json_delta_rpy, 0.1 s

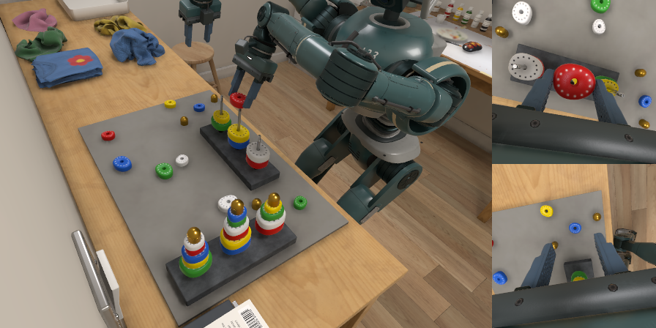R 452 -302 255, 5 -21 -98, -97 -25 0, 54. L 417 -32 210, 39 10 -91, 27 -96 1, 53. Base. Camera 716 672 700, -31 -65 -69, -93 37 6

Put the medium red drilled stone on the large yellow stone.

{"left": {"position": {"x": -0.2, "y": 0.2, "z": -5.1}, "grip": 0.40}}
